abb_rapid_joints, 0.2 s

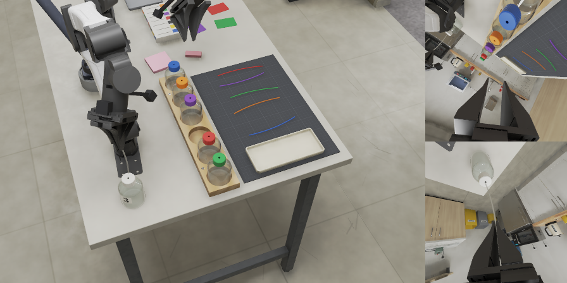R joints -76 -39 109 78 114 44, 60 -471 224, -28 -56 -78, 82 -56 11, 2. L joints 49 8 94 25 61 6, 294 -104 204, 9 -84 -53, 87 33 -37, 30. Camera 114 -1186 1096, 14 61 -78, 97 -23 -1
T_ROB_R: MoveAbsJ [-76.1,-38.8,109.3,77.7,114.0,43.7], vmax, fine, tool0;
T_ROB_R: g_MoveTo 2.4;
T_ROB_L: MoveAbsJ [49.3,8.0,93.8,25.3,61.4,6.0], vmax, fine, tool0;
T_ROB_L: g_MoveTo 29.6;

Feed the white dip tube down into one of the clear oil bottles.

T_ROB_R: MoveAbsJ [-76.1,-39.4,110.5,76.6,114.0,43.6], vmax, fine, tool0;
T_ROB_R: g_MoveTo 1.5;
